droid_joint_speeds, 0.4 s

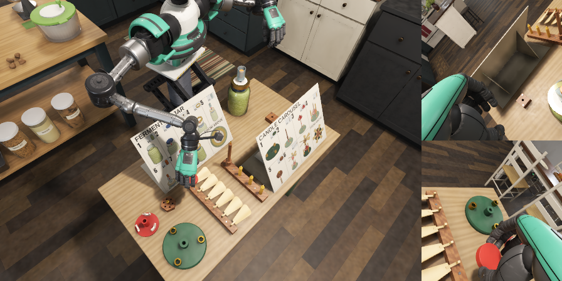R joints 102 90 -109 108 -132 79 -87, 436 -528 157, 0 -1 -100, 40 -92 1, 36, tips 15 22 124, 21 73 125, 4 74 125, -12 69 122, -28 71 109. L joints 70 44 -35 126 73 -99 31, 416 109 367, 1 0 -100, -83 56 -1, 29, tips 15 -25 124, 21 -68 125, 4 -69 125, -12 -69 121, -27 -71 109. Torso joints 279. Base. Camera 729 -860 1040, -30 48 -82, 85 53 -1

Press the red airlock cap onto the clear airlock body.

[0.02, -0.17, 0.22, 0.55, 0.09, 0.41, 0.16, 0.78, 0.000, 0.000, 0.000, 0.000, 0.000, 0.000, 0.000, 0.000, 0.000, 0.000, 0.000, 0.000, 0.000, 0.000, 0.000, 0.00, 0.14, 0.12, -0.16, 0.06, -0.01, -0.13, 0.70, 0.000, 0.000, 0.000, 0.000, 0.000, 0.000, 0.000, 0.000, 0.000, 0.000, 0.000, 0.000, 0.000, 0.000, 0.000, 0.000, 0.000, 0.000, 0.000]
